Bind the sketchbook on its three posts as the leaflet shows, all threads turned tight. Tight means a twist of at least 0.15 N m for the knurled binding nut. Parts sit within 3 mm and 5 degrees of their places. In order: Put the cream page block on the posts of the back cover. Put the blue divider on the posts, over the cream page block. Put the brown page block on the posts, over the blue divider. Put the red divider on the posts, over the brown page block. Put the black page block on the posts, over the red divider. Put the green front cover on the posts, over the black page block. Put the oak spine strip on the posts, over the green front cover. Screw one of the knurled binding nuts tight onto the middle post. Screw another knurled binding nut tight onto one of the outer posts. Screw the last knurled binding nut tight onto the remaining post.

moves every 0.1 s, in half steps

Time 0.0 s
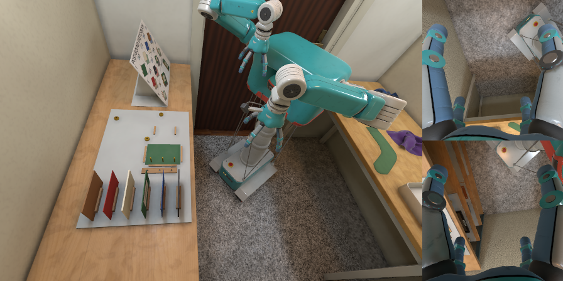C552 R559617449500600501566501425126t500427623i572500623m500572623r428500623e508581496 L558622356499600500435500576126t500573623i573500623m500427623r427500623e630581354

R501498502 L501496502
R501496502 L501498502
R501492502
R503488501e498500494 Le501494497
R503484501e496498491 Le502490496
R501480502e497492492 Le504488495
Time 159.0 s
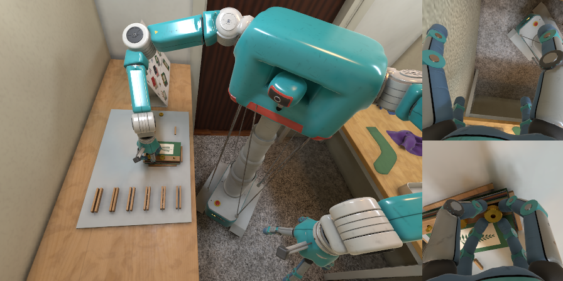C552 R459684363500600500448500585024t500481623i519500623m500519623r482500623e448594425 L565622270499600500412500548126t500573623i573500623m500427623r427500623e635553288

R500492500500474500500t500499500i501500500m500501500r498500500
R500490500500446500500t500498500m500502500r498500500
R500492500500418500500i501500500r498500500
R503496501500396500500e497484492
R503496501500386500500
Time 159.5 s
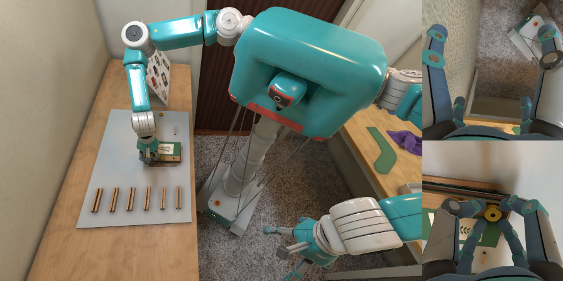C552 R459683363500600500410500543028t500479623i520500623m500521623r480500623e447592424 L565622270499600500412500548126t500573623i573500623m500427623r427500623e635553288

R500496500500384500500
R501498502500384500500r499500500
R501496502500384500500
R501496502501384502500e498486489
R500496500501384502500
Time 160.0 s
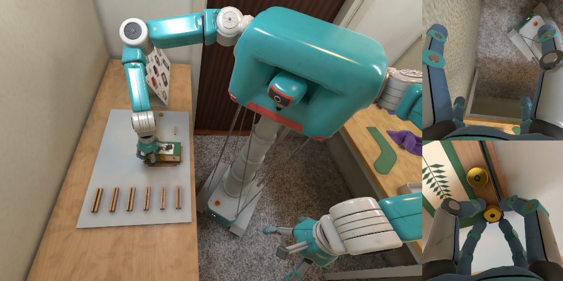C552 R459682363500600500414500450028t500479623i521500623m500521623r479500623e447589422 L565622270499600500412500548126t500573623i573500623m500427623r427500623e635553288

R501498502503384501500
R501498502502384499500
R501498502500384500500e499486491
R499496503500384500500
R501496502501384502500
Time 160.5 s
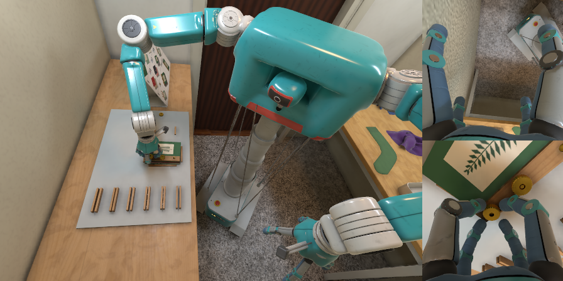C552 R459682363500600500515500401029t500479623i521500623m500521623r479500623e446586420 L565622270499600500412500548126t500573623i573500623m500427623r427500623e635553288

R501498502501384502500
R503498501500384500500
R501498502502384499500
R501496502501384502500e501490490
R501496502501384502500
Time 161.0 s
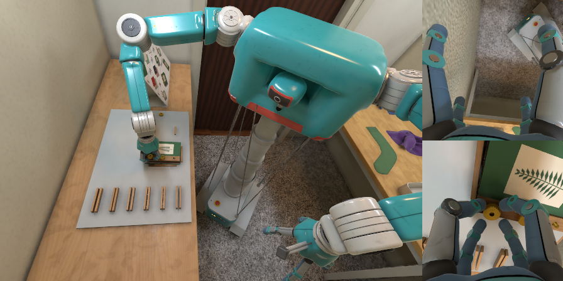C552 R459683363500600500594500466029t500479623i521500623m500521623r479500623e446584418 L565622270499600500412500548126t500573623i573500623m500427623r427500623e635553288

R501498502500382500500
R501498502500384500500
R501496502501384502500e501490490
R501496502501384502500
R500496500500384500500
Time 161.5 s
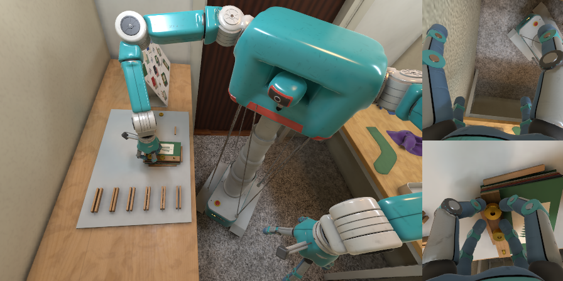C552 R459682363500600500574500567029t500479623i521500623m500521623r479500623e446582416 L565622270499600500412500548126t500573623i573500623m500427623r427500623e635553288

R501498502502384499500
R499498503501384502500e501488487
R501498502501392502500t500504500i497500500m500497500r503500500
R503498501500432500500i496500500m500496500r504500500
R501500502500474500500t500504500
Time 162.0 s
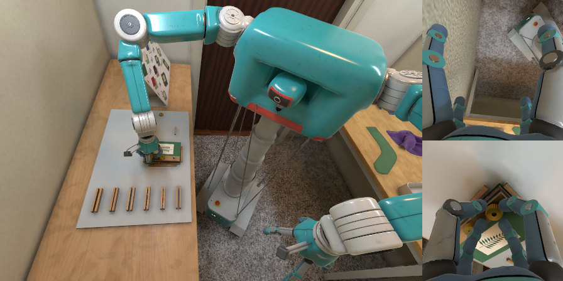C552 R459683363500600500492500600026t500481623i520500623m500520623r480500623e447579414 L565622270499600500412500548126t500573623i573500623m500427623r427500623e635553288

Rt500504500i496500500m500496500r504500500
Rt500504500i501500500m500496500r504500500
Rt500501500m500498500r504500500
Rt500499500m500501500r505500500
Rt500503499i496500499m500496499r502500499
R501500502t500508497i490500496m500490496r507500496
R501500502t500510496i487500495m500487494r510500494
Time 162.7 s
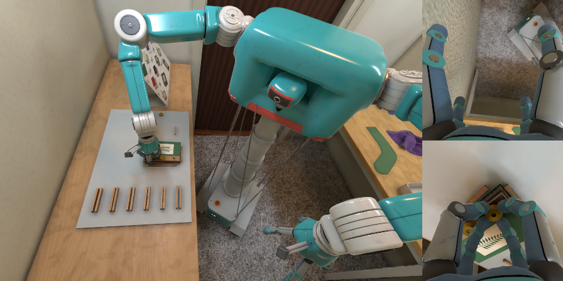C552 R459683363500600500488500599018t500485623i517500623m500517623r486500622e447580414 L565622270499600500412500548126t500573623i573500623m500427623r427500623e635553288

R502500503
R502500503m500488494r510500495
Rt500509496i488500495m500487494r510500495
Rt500510495i486500494m500486493r512500494
Rt500511494i485500492m500484492r513500493
R502500503500524500500t500512494i484500492r514500493
R502500503500570500500
R502500503499602498500t500511494
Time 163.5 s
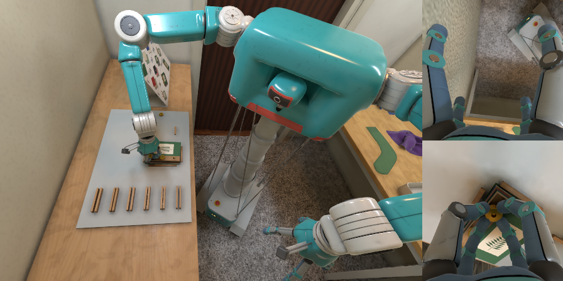C552 R459683363500600500521500598017t500486623i517500623m500516623r486500622e447580414 L565622270499600500412500548126t500573623i573500623m500427623r427500623e635553288

R502500503499612498500
R502500503499612498500e501508504
R502500503500612500500
R502500503500614500500
R502500503499614498500
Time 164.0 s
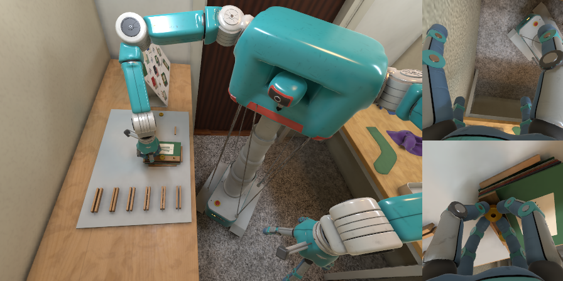C552 R459683363500600500595500532017t500485623i516500623m500516623r486500622e447583416 L565622270499600500412500548126t500573623i573500623m500427623r427500623e635553288

R502500503499614498500e501510504
R504500502500614500500
R504500502500614500500
R504500502499614498500
R504500502497614499500e501510504
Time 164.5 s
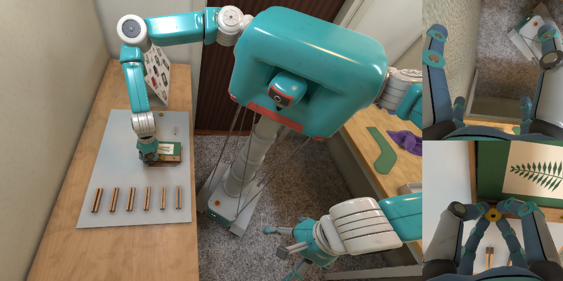C552 R459683363500600500575500434017t500485623i516500622m500516623r486500622e447585419 L565622270499600500412500548126t500573623i573500623m500427623r427500623e635553288

R506500501500612500500
R506500501499612498500
R504500502499614498500
R504500502497614499500e501508504
R504500502498614501500
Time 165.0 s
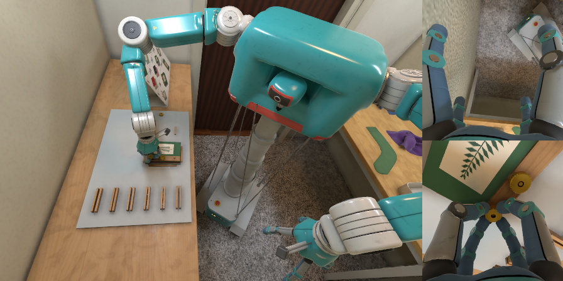C552 R459683363500600500480500402017t500486623i516500622m500516623r485500623e447588420 L565622270499600500412500548126t500573623i573500623m500427623r427500623e635553288

R503498501500614500500
R503500501499612498500
R503500501497612499500
R503500501497614499500e502512506
R501500502499614498500
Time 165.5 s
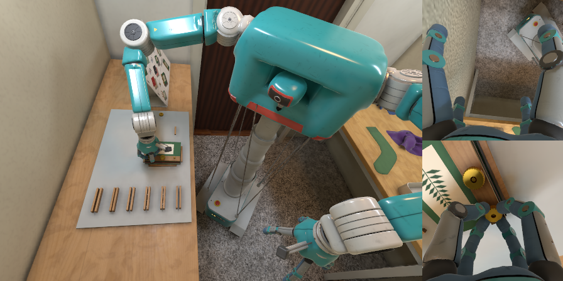C552 R459683363500600500405500468017t500486623i516500622m500516623r486500623e447591422 L565622270499600500412500548126t500573623i573500623m500427623r427500623e635553288

R500500500500614500500
R500500500500614500500e502510503
R501500502498614501500
R501500502498614501500t500506497i492500496m500492496r508500496
R499500503500612500500t500501500i499500500m500499500r500500501
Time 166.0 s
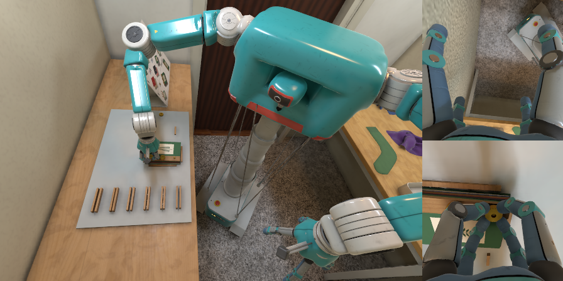C552 R460683363500600500425500566018t500485623i517500623m500516623r486500622e448594424 L565622270499600500412500548126t500573623i573500623m500427623r427500623e635553288

R499500503499588498500t500498500i501500500m500501500r498500500
R499500503500544500500t500497500i502500500m500503500r497500500e500502500
Rt500496500i503500500m500504500r496500500
R498498501r496500500
Rt500498500m500502500
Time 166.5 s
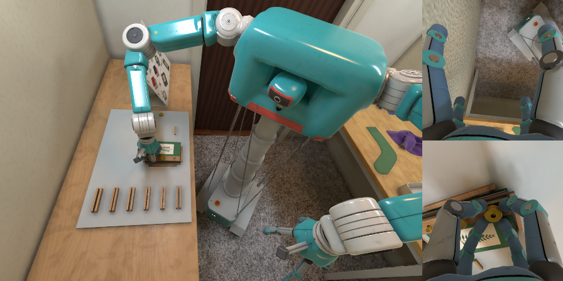C552 R459684363500600500447500585027t500481623i520500623m500521623r481500623e448595425 L565622270499600500412500548126t500573623i573500623m500427623r427500623e635553288

Rr498500500
Rt500499500
R500494500t500499500r499500500
R500492500t500499500r499500500
R500494500t500499500i501500500m500501500
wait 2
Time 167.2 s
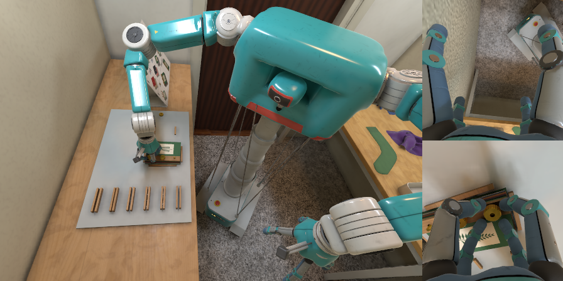C552 R459683363500600500447500585029t500479623i521500623m500521623r479500623e448594425 L565622270499600500412500548126t500573623i573500623m500427623r427500623e635553288

R500496500500476500500
R502494499500448500500
R501494502500418500500
R501496502500396500500
R501496502500386500500e498486489
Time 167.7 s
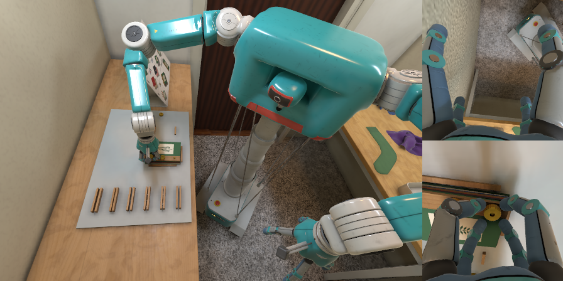C552 R459683362500600500410500543029t500479623i521500623m500521623r479500623e447593424 L565622270499600500412500548126t500573623i573500623m500427623r427500623e635553288

R502496499500384500500
R501498502500384500500
R501498502501384502500
R501498502501384502500e499488491
R501496502502384499500
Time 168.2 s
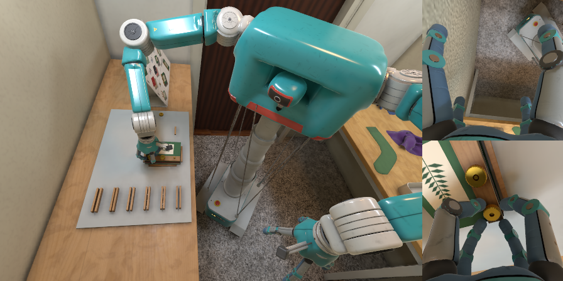C552 R459683362500600500420500440029t500479623i521500623m500521623r479500623e447590422 L565622270499600500412500548126t500573623i573500623m500427623r427500623e635553288

R501496502502384499500
R501498502500384500500
R500498500500384500500e499488491
R499496503501384502500
R501496502501384502500
